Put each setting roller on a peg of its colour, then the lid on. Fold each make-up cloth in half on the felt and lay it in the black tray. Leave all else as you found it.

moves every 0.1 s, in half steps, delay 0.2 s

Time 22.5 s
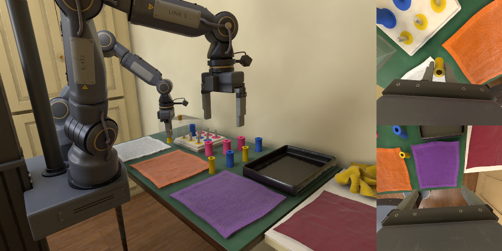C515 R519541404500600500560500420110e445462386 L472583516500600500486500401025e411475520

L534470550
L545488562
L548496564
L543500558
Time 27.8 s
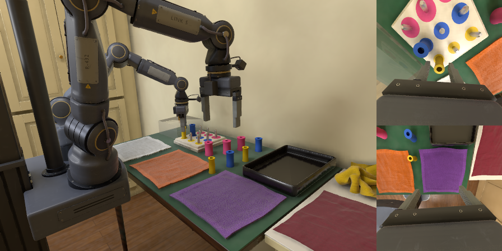C515 R519545415502600503567501425094e447462388 L489583538500600500486500401046e421488528

R496528589511478493500 L490454515500496497500
R497528587509478495494 L484470526501490496503
R497528587509480495500 L476478540501482493500
R497528584508480493494 L473482550503474490500
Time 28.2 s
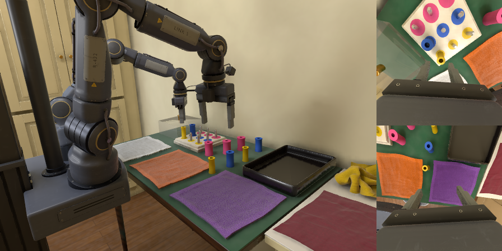C515 R519551433505599511577503437082e450461394 L488573540501600500488500401046e417484527

R495528586509480492500 L466482562504470488500
R495528586511480493494 L464480564502468488500
R496526589509480495500 L462480570502468488500
R497526587509480495494 L465482567502470488504
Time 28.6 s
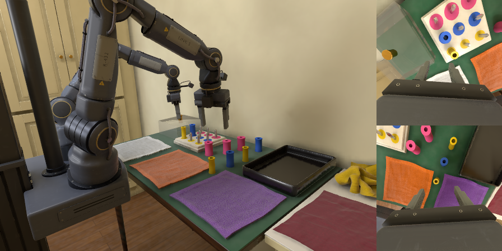C515 R519557451508598518586503449070e455462403 L482569551508600503507502400049e410480529

R497528584511480493500 L464482568504470488500
R497528584511478493493 L464480568503468487500
R497524574511478493500 L463480565502468488500
R496520566509478495497 L466480562503470490500
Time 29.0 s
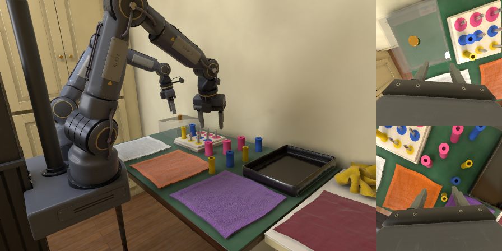C515 R518563470508596526593502463058e461464412 L475565566516599507530502405053e401476532

R497518552508484496500 L470482553503476490500
R498518542507488495500 L476486542502480491500
R496522540 L483492528501486496500
R496528540 L489494517501492498500
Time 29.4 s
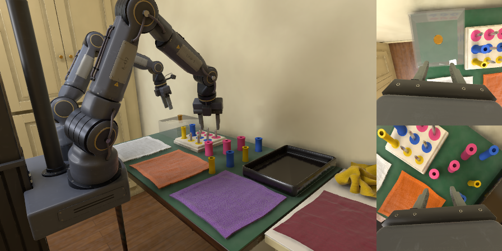C515 R518568483508594532597500476054e466467419 L469562578521597512548500412053e395474533

R498534542e515520548
R497538539e515522548
R497538533 L498498499
R497536526
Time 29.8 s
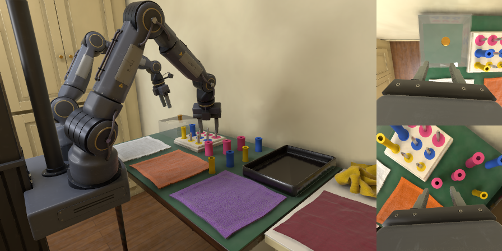C515 R518575492508594533597500477054e470470427 L467561581522597514553500415053e393474534

R498526519
R498516512
hold
hold
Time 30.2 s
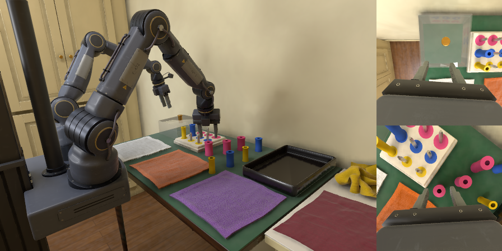C515 R517582497508594533597499478054e472474434 L467561581522597514553500415053e393474534

R498498499
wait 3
L500498497
R497496498
L500498497
hold
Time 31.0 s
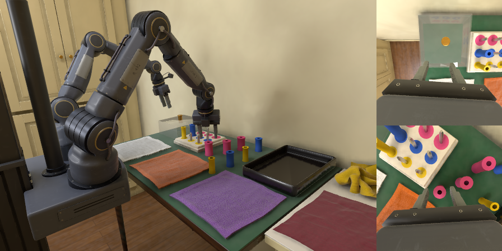C515 R517582498508594533597499477054e473475435 L467561581522597514553500415053e393474534

hold
R501506498
R501514498
R500526500
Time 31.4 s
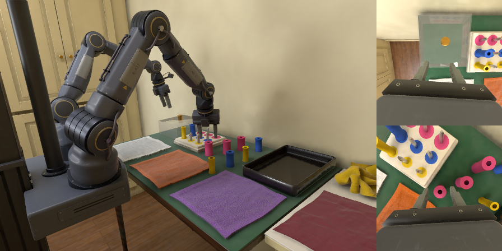C515 R517582498508594533597499477054e473474435 L467561581522597514553500415053e393474534

R498536499
R498540499
R500538497
R498530499
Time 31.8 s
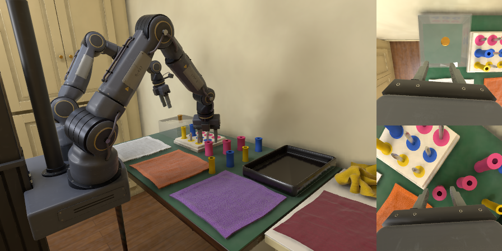C515 R517588498508594533597500477054e475477436 L467561581522597514553500415053e393474534

R498520499
R498508499
hold
hold
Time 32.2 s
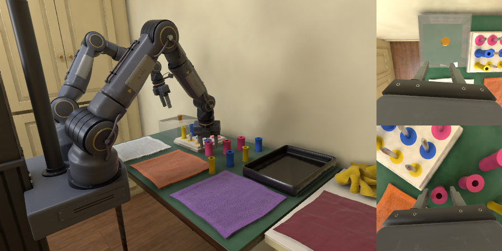C515 R517594498508594533597500477054e478480438 L467561581522597514553500415053e393474534

R498498499500500500497
hold
hold
R498498499500500500497
hold
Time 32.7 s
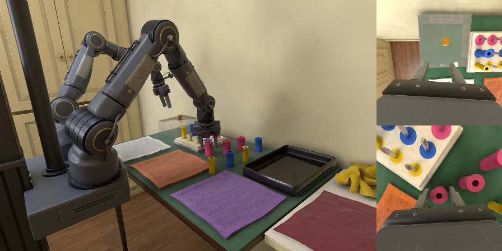C515 R517594498508594533597500477051e478480438 L467561581522597514553500415053e393474534

R500498500500500500497
hold
R498498499500500500497
hold
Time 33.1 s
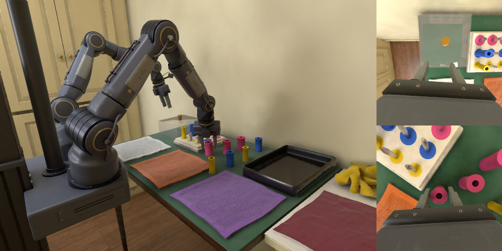C515 R517594498508594533597500477045e478480438 L467561581522597514553500415053e393474534

R498498499500500500497
hold
R500500497500500500497
hold
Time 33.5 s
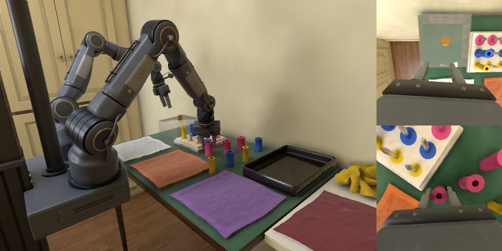C515 R517594498508594533597500477039e478480439 L467561581522597514553500415053e393474534

R500500497500500500497
hold
hold
R498500499
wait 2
R498492499
R498482499
R498464499
